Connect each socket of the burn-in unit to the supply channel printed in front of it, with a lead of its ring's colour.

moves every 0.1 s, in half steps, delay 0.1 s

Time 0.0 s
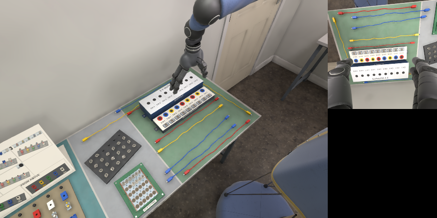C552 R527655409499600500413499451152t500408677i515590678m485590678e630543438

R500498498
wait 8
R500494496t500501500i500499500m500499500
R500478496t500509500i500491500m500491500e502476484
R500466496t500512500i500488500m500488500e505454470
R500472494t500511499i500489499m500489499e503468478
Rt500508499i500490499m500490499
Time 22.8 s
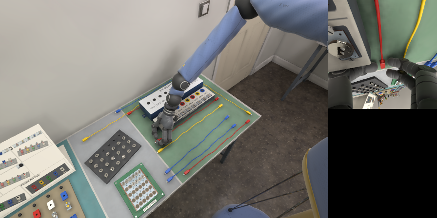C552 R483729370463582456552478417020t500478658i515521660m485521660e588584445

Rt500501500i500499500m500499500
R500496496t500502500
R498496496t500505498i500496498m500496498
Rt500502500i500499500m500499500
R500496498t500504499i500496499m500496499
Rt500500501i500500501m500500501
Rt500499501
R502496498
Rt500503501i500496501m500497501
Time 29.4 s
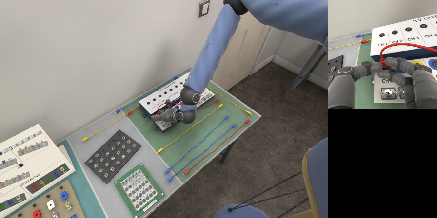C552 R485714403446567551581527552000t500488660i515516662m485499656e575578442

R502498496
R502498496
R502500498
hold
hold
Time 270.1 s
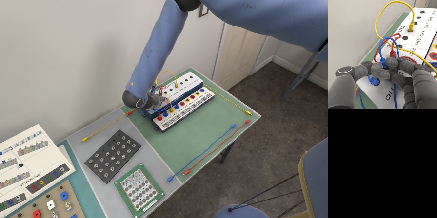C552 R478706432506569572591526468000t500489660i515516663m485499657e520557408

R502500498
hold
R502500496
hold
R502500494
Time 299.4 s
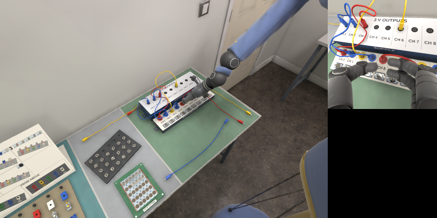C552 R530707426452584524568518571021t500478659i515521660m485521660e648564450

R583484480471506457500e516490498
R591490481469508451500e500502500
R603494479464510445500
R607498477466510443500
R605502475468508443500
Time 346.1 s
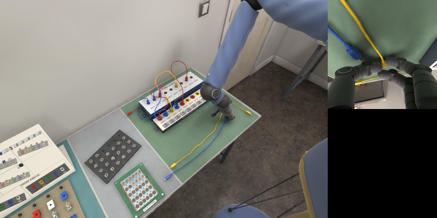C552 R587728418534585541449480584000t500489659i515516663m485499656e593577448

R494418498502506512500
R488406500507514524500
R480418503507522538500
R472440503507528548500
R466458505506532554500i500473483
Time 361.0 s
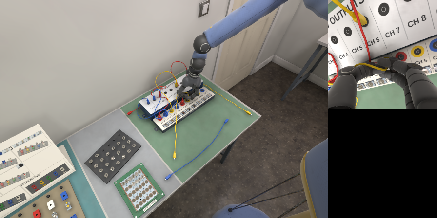C552 R528716437482598497597518517000t500496654i515498657m485502658e631568452

hold
R508526500
hold
hold
R508524500498500506500
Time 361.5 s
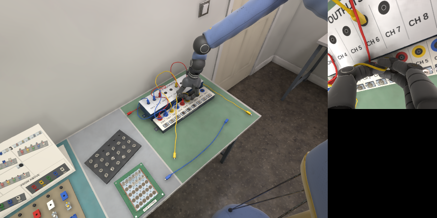C552 R528716437482598498597518517000t500496654i515497656m485501657e631568452

R508524500496500514500
R510524500
R510524500498498504500
hold
hold
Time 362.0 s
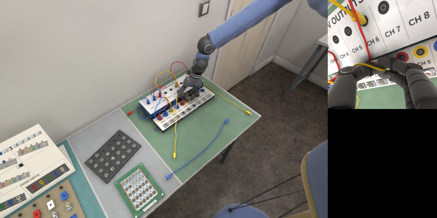C552 R528716437476597496596524517000t500495654i515497656m485501657e635567452

R504518498502500492500t500515491i500490494m500487492
R502510498502500486500t500508496i500498497m500494496
R500504498t500494502i500512502m500509501
R500498498t500483505i500522503m500519502
R504494498502500500500t500481506i500520504m500516503
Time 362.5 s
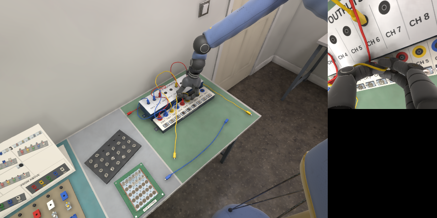C552 R528716437482598496597518517000t500495653i515500656m485503657e631568452

R504494498t500480506i500517504m500516503
R506492500t500486504i500514504m500512504
R504486500t500490502i500507502m500507502
R504482500i500502500m500501500
R506482498502498500500t500498500i500499500
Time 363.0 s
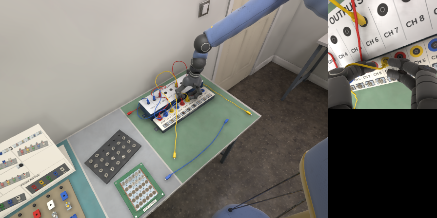C552 R529715437482598497597518517027t500473660i515522660m485523660e633567452

R508490496510486506500t500501500
R508498496522476511500t500502500m500499500
R510500494526470515500t500504500i500499500
R510500492526470515500t500505499
R510500494527470517500
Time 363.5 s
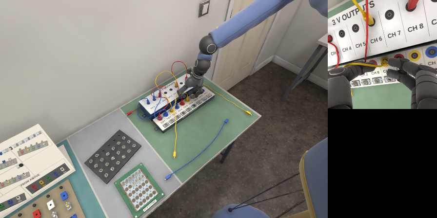C552 R530713437475597507591521535026t500473660i515521660m485521660e639566452

R508500494527470517500t500503499
R510502494529468517500
R508502494529468517500
R508502494527470517500
R510498496524472515500
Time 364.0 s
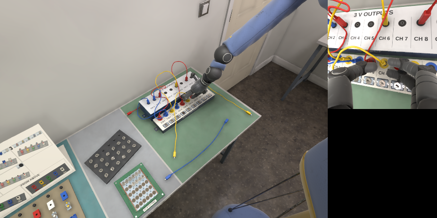C552 R531714436458588521573520565021t500477659i515521660m485521660e647565450

R516476490516482512500
R517454477502496506500e546486489
R509452456480512501500e540490491
R494460436460524497500
R480474425448532492500
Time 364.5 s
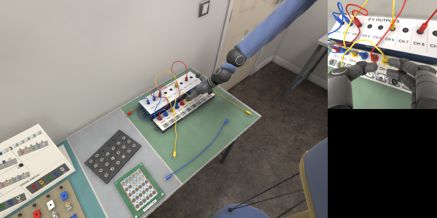C552 R534707431449583522565521573021t500477659i515521660m485521660e657563449

R472488419442536486500
R463492413441540482500
R461494409441542478500
R459498405443544474500
R459500405445544470500
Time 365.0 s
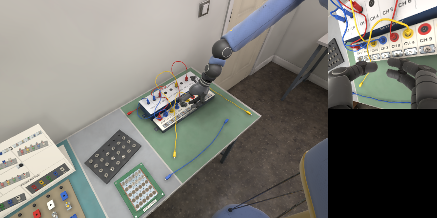C552 R526703408462592491587539529021t500477659i515521660m485521660e645565451

R457504403447542464500e390518507
R455508405449542459500e386516503
R455512407453542457500
R459520407457540455500
R463534411465532459500
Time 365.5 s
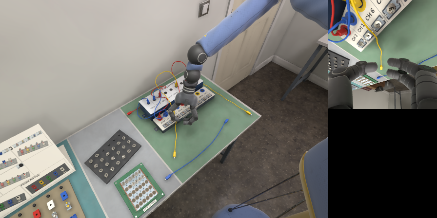C552 R515705382482589458597508477021t500477659i515521660m485521660e616570452

R468546417475524467500
R478550431485514480500
R486548446
R493540462e462524487
R495530474
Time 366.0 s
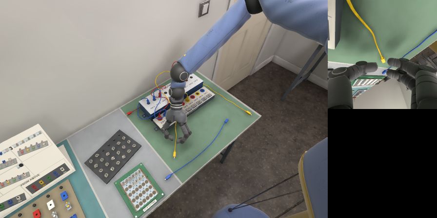C552 R507718361495582442589478460021t500477659i515521660m485521660e593581448

R500516486
hold
hold
hold
hold
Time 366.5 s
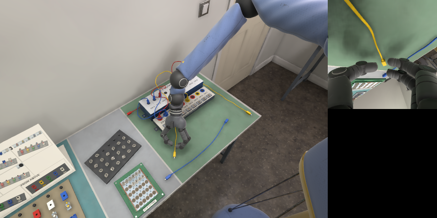C552 R506723358494582443589478460021t500477659i515521660m485521660e589583446

R500498496
R500500494
R502502492
R502502490
R502502490
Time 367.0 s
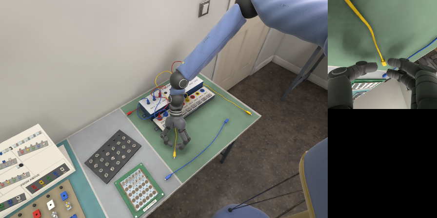C552 R506723357494582443589478460021t500477659i515521660m485521660e588584446

R502502490
R502504490502502500500
R502504490
R502502490
R502502490
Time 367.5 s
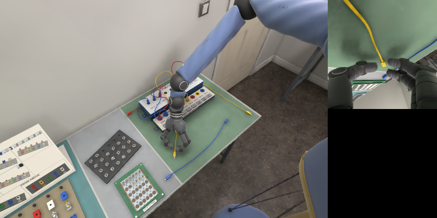C552 R506725355494582443589479459021t500477659i515521660m485521660e587585446

R502502490
R500502490
R500502490
R500504490
R500504490
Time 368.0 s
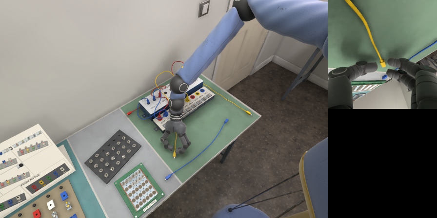C552 R506726353494582443589479459021t500477659i515521660m485521660e586586445

R500502490
R500502490
R500502490
R500502490
R500502490
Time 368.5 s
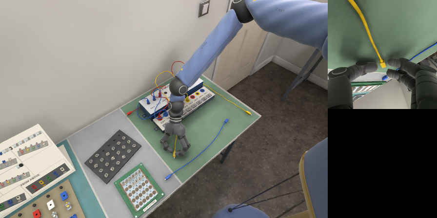C552 R506728350494582443589479459021t500477659i515521660m485521660e584588444

R500504490
R500504490
R498504490
R502498498
hold
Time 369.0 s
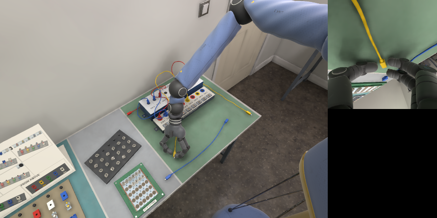C552 R505729349494582443589479459021t500478658i515521660m485521660e583589443

hold
R500496498
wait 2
Rt500501500i500498500m500499500
R500496498i500498499
Rt500505498i500495498m500495498
Rt500501499i500499499m500499499
